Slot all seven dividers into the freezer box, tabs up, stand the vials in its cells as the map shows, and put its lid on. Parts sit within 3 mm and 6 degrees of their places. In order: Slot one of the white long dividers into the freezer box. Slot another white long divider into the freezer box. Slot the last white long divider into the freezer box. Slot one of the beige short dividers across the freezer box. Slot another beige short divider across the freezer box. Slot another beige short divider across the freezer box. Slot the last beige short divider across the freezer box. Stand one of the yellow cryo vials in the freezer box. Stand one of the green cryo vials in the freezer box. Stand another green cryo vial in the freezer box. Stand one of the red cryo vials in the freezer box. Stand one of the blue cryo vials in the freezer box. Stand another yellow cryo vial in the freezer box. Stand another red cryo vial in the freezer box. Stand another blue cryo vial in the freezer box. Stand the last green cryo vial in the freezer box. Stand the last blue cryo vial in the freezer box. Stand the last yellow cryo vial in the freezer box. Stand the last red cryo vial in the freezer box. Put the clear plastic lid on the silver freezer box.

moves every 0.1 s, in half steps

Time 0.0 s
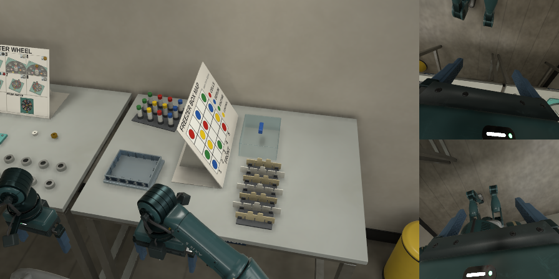C543 R471706373500600501596500473110e525687335 L395712389500600500404500528110e328691382

hold
R500496500 L500496500
R500486500e500486500 L500486500e500486500
R500474500e500472500 L500474500e500472500
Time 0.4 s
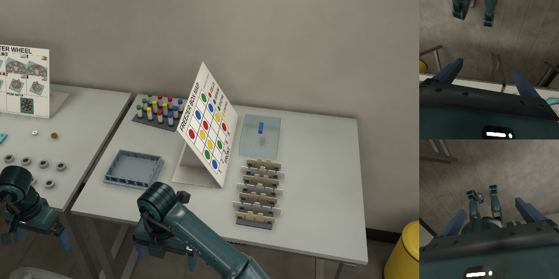C543 R471704373500600500596500473110e525687335 L395709389500600500404500528110e328690382

R500462500e500460500 L500462500e500462500
R500452500e498456501 L500452500e502458499
R500448500e496454501 L500448500e504454499
R500454500e498456501 L500454500e502456499
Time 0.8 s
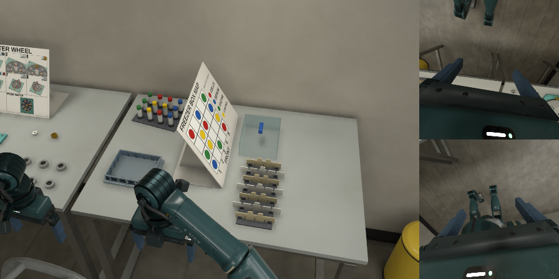C543 R471694373500600501596500473110e525677335 L395699389500600500404500528110e328681382

R500458500e500458500 L500458500e500458500
R500460500e500458500 L500460500e500458500
R500458500e500458500 L500458500e500458500
R500458500e500458500 L500458500e500458500
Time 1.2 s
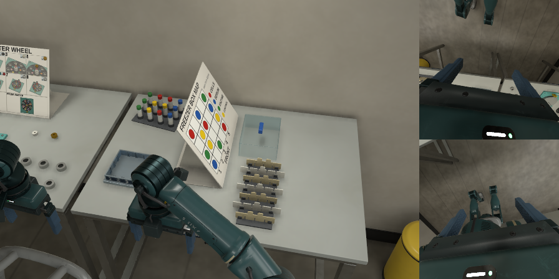C543 R471685373500600501596500473110e525669335 L395690389500600500404500528110e328672382

R500458500e500458500 L500458500e500458500
R500460500e500460500 L500460500e500458500
R500460500e500460500 L500460500e500460500
R500460500e500460500 L500460500e500460500
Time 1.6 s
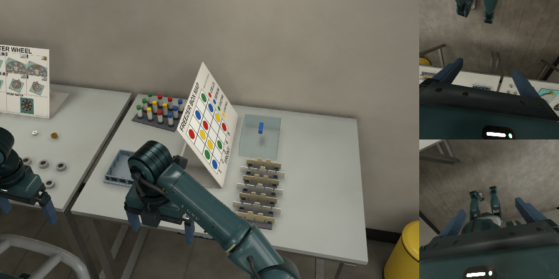C543 R471676373500600501596500473110e525660335 L395682389500600500404500528110e328663382

R500460500e500460500 L500460500e500460500
R500462500e500462500 L500462500e500460500
R500468500e504464501 L500468500e498462501
R500480500e506470500 L500478500e496470501
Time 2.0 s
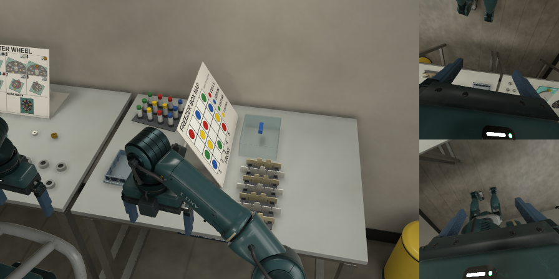C543 R471669373500600501596500473110e525652335 L395674389500600500404500528110e328655382

R500492500 L500492500
hold
hold
hold
hold
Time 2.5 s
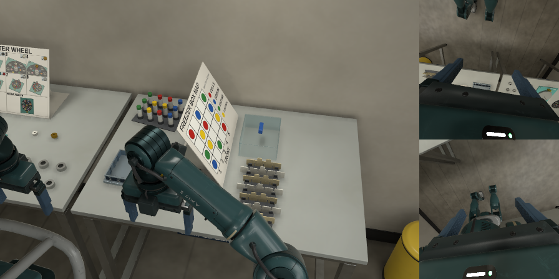C543 R471669373500600501596500473110e525650335 L395674389500600500404500528110e328653382

hold
L501504504500496500500
L502510514499486498500
L502520529499474496500e499520517
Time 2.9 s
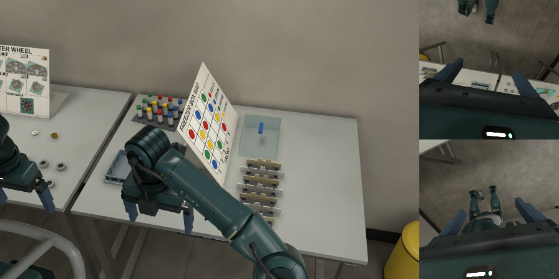C543 R471669373500600501596500473110e525650335 L395675390501600500402501521110e328654383

L504530541499464496500e499532525
L505542551497452497500e501540529
L506552559496440495500e499546530
L503562566496432495500e495554531
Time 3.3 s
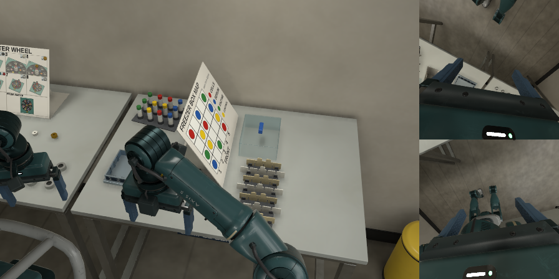C543 R471669373500600501596500473110e525650335 L396685402505600499401504483110e327662388

L499574571494424495500e492562530
L496586575495418497500e492568528
L491594572494412500500e488574522
L485596567494410502500e488570516
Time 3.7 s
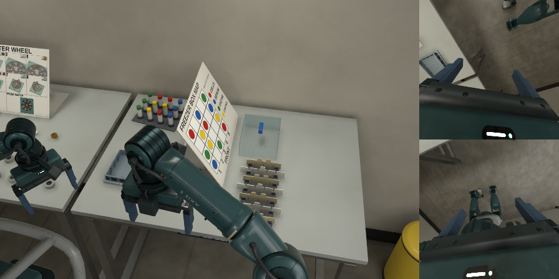C543 R471669373500600501596500473110e525650335 L395703417507600497429503430110e326676394

L479602563497410503500e487574512
L475604556497412503500e485572507
L471602549497418505500e483562499
L467596542498424507500e484560496
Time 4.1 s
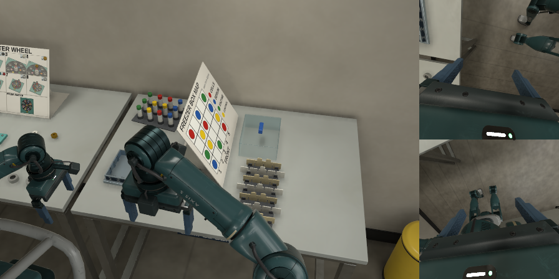C543 R471669373500600501596500473110e525650335 L389725428505600499484499401110e323691396

L468586531500432508500e486552494
Re500502500 L469576522500440508500e487544491
L472564517500452506500e486536490
L479546513501464504500e491528492
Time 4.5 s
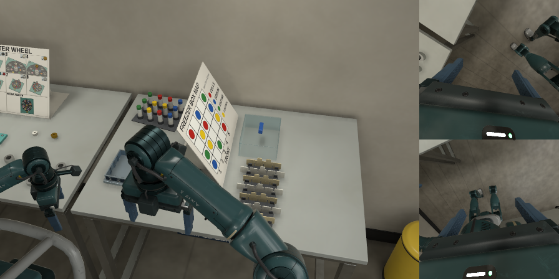C543 R471669373500600501596500473110e525650335 L383740433501600499525499403110e320700394

L485532507501476504500
L492516502501488502500
hold
hold
hold
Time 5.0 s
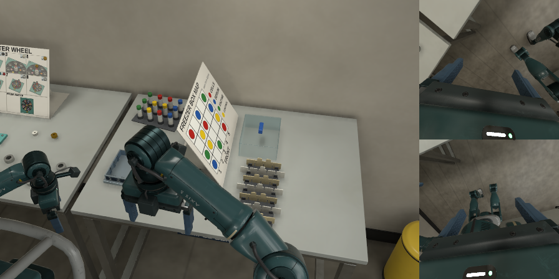C543 R471669373500600501596500473110e525650335 L381743434500600500533500405110e319703394

B501499498
B506495493
B514490485
B523484477
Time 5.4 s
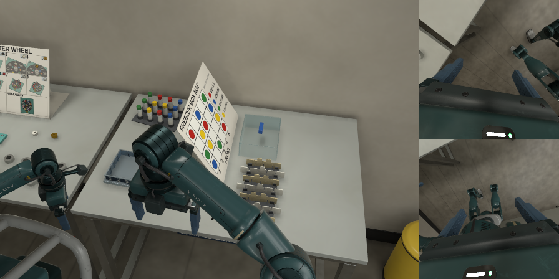C543 R476668374500600501595500470110e529649335 L389743437501600500529500404110e324703397

B530478469
B536473462
B541469455
B544465451
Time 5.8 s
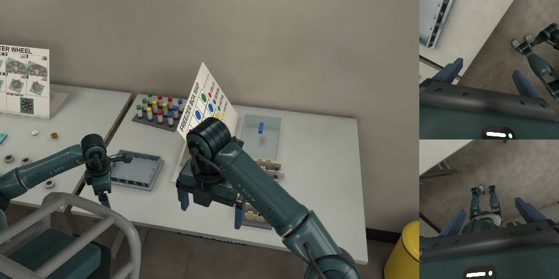C543 R500669378500600501591500459110e546649334 L421743451500600500518500402110e349703418

B547462448
B550460445
B551460444
B551461444
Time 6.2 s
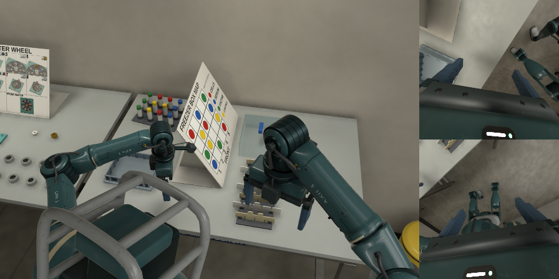C543 R534669379500600500583500445110e571650327 L467743464500600500502500400110e390703442

B549462446
B545465450
B541468455
B537472460
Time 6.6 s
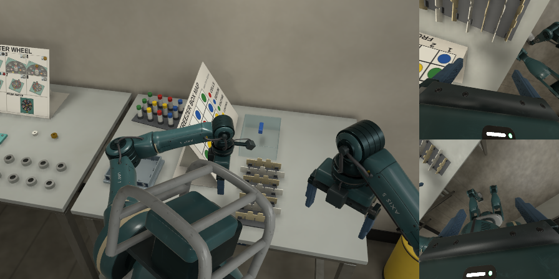C543 R563669375500600500575500434110e593650318 L509743469500600500487500401110e432703459

B531477467
B524482474
B516488482
B508494491
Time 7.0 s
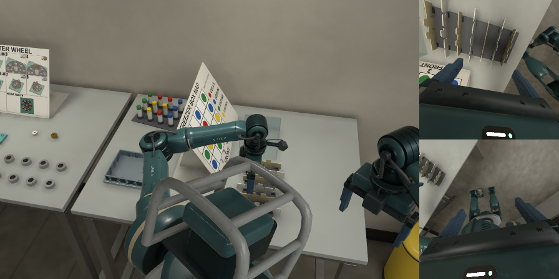C543 R577669372500600500570500429110e605650312 L530743469500600500481500402110e455703465

hold
hold
hold
hold
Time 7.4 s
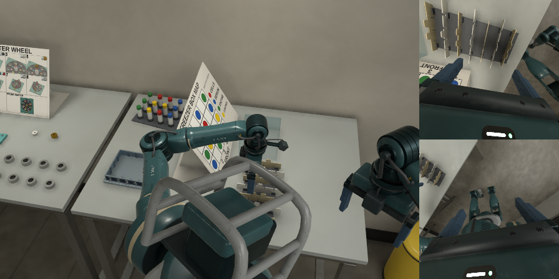C543 R577669372500600500570500429110e605650312 L530743469500600500481500402110e456703465

L501502501500500500491
L503506514
L510512531500500500473
L516522550
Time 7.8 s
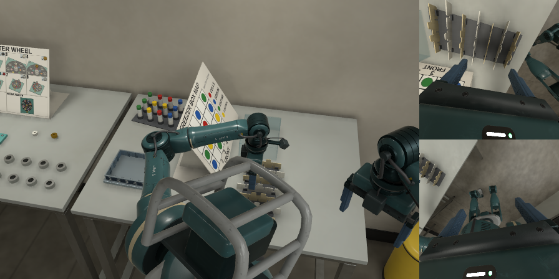C543 R577669372500600500570500428110e605649312 L531745473500600500481500402088e457703465

L521528566500500500469
L524532577
L527534583500502500466
L527536585
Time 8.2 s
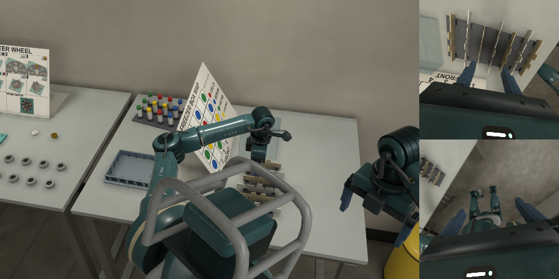C543 R577669372500600500570500428110e605649312 L536752489500600499480499402052e464705465

L526534581503500500472
L521528569
L517522555501500499486
L513514536
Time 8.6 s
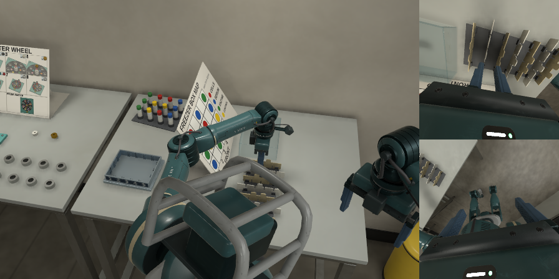C543 R577669372500600500570500428110e605649312 L541758503500600499480499402024e475706465

L506508522
L503504511
hold
hold
hold
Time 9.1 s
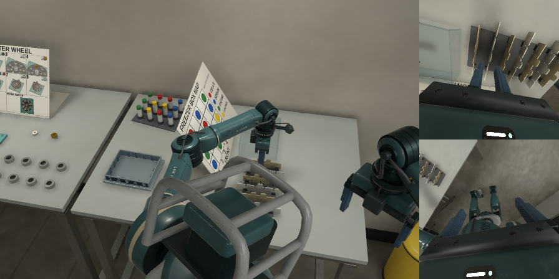C543 R577669372500600500570500428110e605650312 L541759505500600500480500402024e478706464

hold
L504516498500502500500
L508536497501502499500
L510552495503502500500
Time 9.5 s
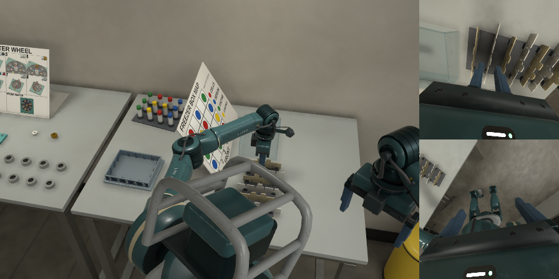C543 R577669372500600500570500428110e605650312 L542763505500600500479501402024e478708464

L508554497
L506544497
L503528500
L500512500
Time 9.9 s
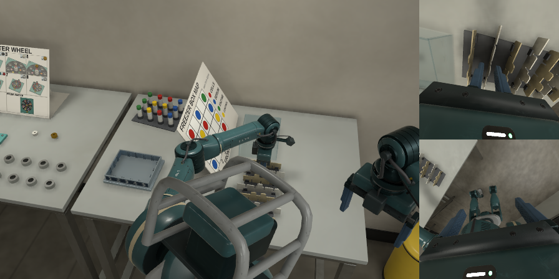C543 R577669372500600500570500428110e605650312 L543772504500600501479501402024e480711463

hold
L500500500
L500500500500500500476
hold
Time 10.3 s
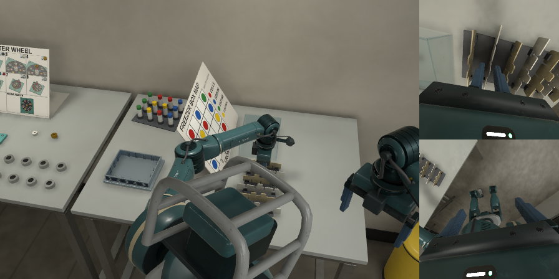C543 R577669372500600500570500428110e605650312 L543772504500600501479501402017e480712463

L500500500
hold
hold
hold
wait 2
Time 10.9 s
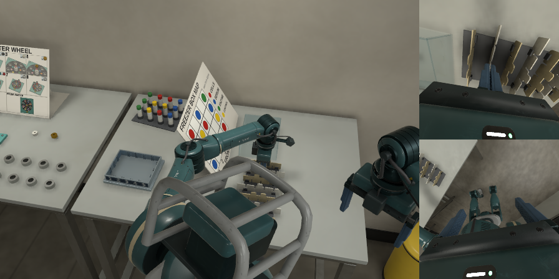C543 R577669372500600500570500428110e605650312 L543772504500600501479501402001e480712463

L501478501
L500454500501500499500
L496424493504500496500
L490408485507500493500
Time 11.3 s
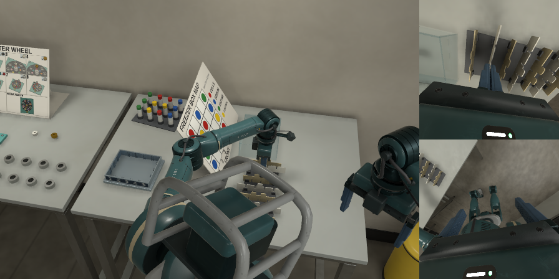C543 R577669372500600500570500428110e605650312 L543763503501600502479503402001e477708464

L482396475511500488500
L476396467516500485500
L475396463519498482500
L475398463519498482500
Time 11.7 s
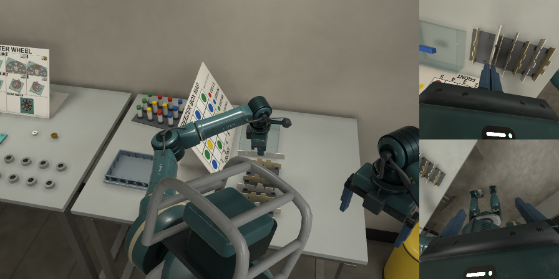C543 R577669372500600500570500428110e605650312 L539741497512598514480516403001e462701466

L472398463519498482500
L468400462516498482500
L458402463515496484500
L446410467515496484500
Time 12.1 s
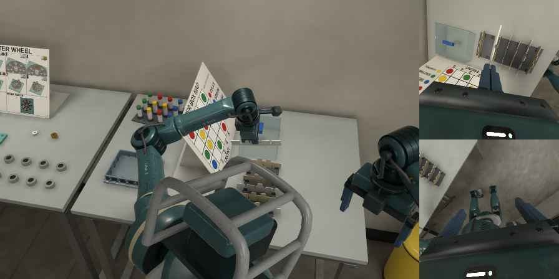C543 R577669372500600500570500428110e605650312 L531719489524593527485531406001e449696464

L430420470514498485500
L417428472511498488500
L406442478508498491500
L399456482507498493500
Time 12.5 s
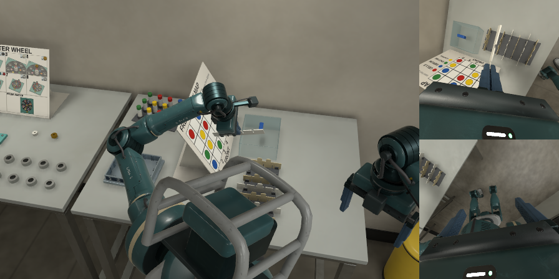C543 R577669372500600500570500428110e605650312 L514704483532588536490541409001e432694458

L393468488505498494500
L391476491
L399486494501500499500
L414494496
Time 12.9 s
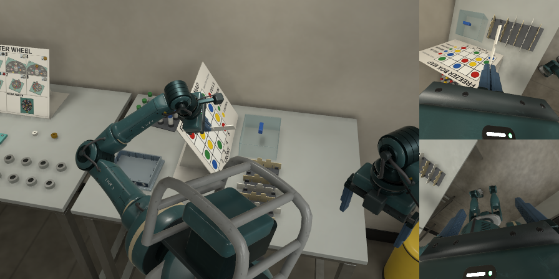C543 R577669372500600500570500428110e605650312 L492698481534585540492545411001e413695446

L428498498
L433502498e459510456
L419506501499500501500e453516445
L401512503496502502500e452518431
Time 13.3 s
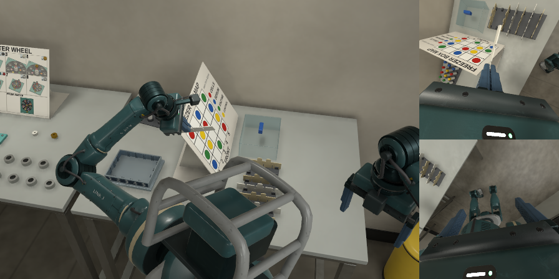C543 R577669372500600500570500428110e605650312 L477699481534585540492544411001e403697434

L388522505494502503500e454522427
L388532508495502506500e459518426
L393544512493502507500e469516436
L400554516490502510500
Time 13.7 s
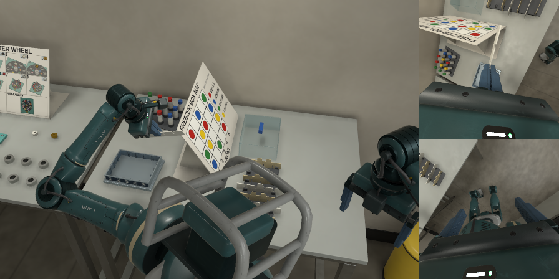C543 R577669372500600500570500429110e605649312 L453705483532588535489540409001e394701419

L412568522488504513500
L420580527486504515500
L433590531484504515500
L445596533484504518500
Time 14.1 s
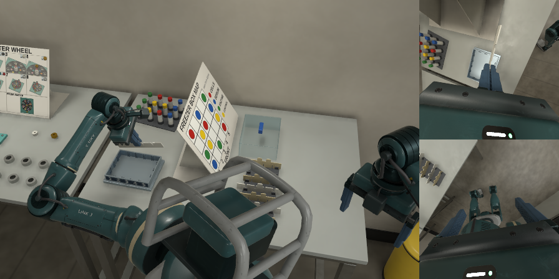C543 R577669372500600500570500428110e605650312 L436721488524594525483530406001e392701413

L456600536482504519500e509492525
L462604535481502520500e515496536
L466602537482502519500
L467600535482502519500
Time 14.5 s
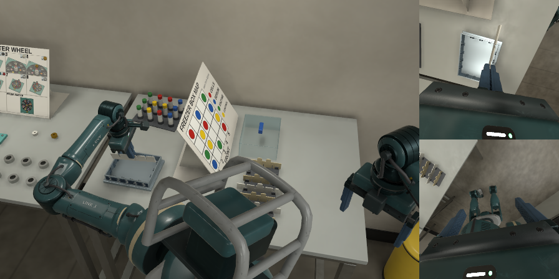C543 R577669372500600501570500429110e605649312 L427743496511599511477514404001e394699420

L469590531484500518500
L474574528486500515500
L482552519492500509500
L490530510496500504500
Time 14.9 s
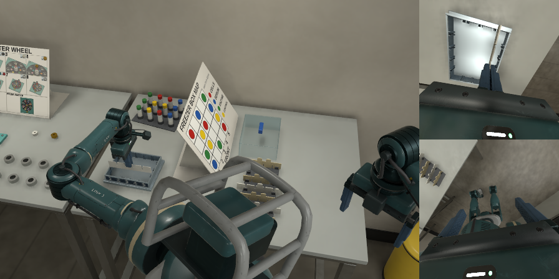C543 R577669372500600500570500428110e605650312 L422760502501600501476501403001e399697429

L496512504499500504500
hold
hold
hold
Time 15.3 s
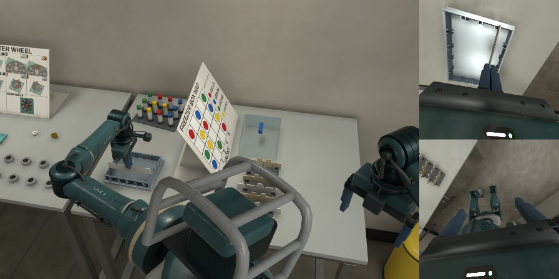C543 R577669372500600500570500428110e605649312 L421761502499600500476500403001e400697430

hold
L500500500
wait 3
L499502501501500499500
L496504504503502500500
L496506504503502500500
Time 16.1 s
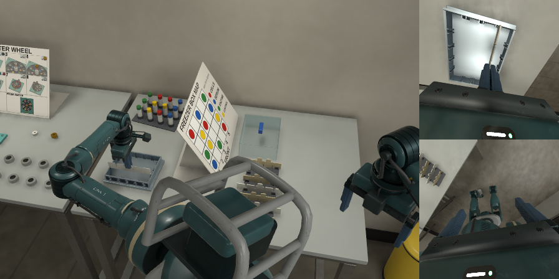C543 R577669372500600500570500428110e605649312 L421762503499600502475501403001e400697430

L499510501
L500512500
L500512500
L500512500
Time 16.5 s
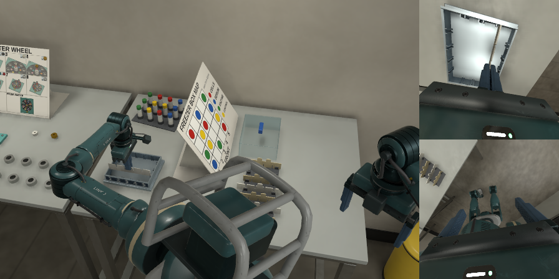C543 R577669372500600500570500428110e605649312 L420764503500600502475502403001e400697430

L500512500
L500512500
L500512500
L500512500
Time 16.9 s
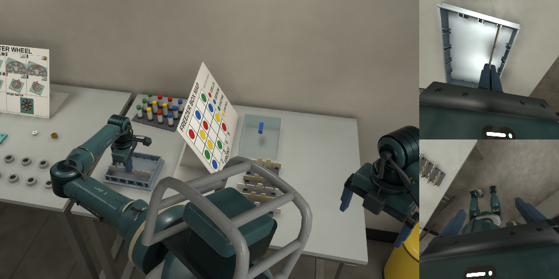C543 R577669372500600500570500428110e605649312 L421767503500600502475502403001e400697431

L500512500
L500510500
L500512500e500506503
L500512500e500506503
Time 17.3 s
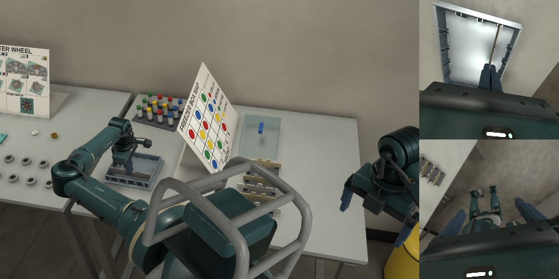C543 R577669372500600500570500428110e605650312 L421769503500600502475502403001e401698431

L500508500e500504503
Le500500503
hold
hold
L500502500500500500514
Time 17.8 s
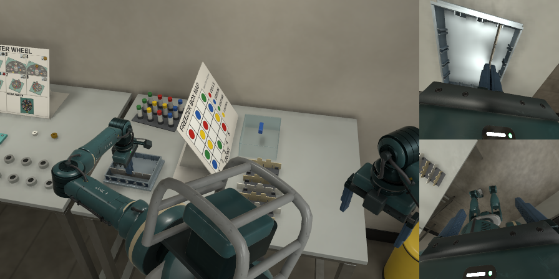C543 R577669372500600500570500429110e605650312 L421770503499600502475502403001e401698431

L500502500500500500511
hold
hold
hold
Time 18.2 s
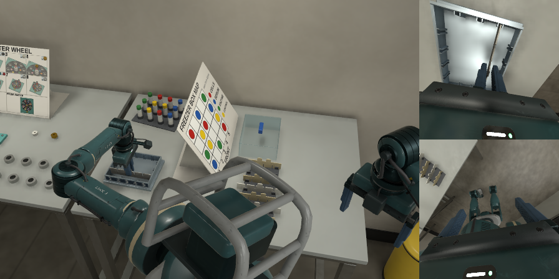C543 R577669372500600500570500428110e605650312 L421770503499600502475502403012e401698431

L500488500
L500468500
L504454493
L508448480500500500504
